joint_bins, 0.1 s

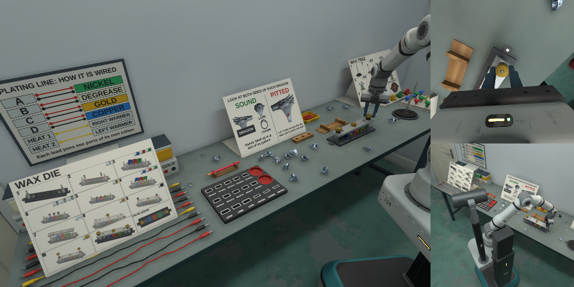R joints 102 40 91 0 49 17, -67 -575 84, 0 0 -100, -87 49 0, 28. Torso joints 466. Base. Camera 723 513 670, 1 -85 -53, -100 4 -9

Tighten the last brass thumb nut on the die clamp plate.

128 128 128 129 128 171 42 128 128 128 128
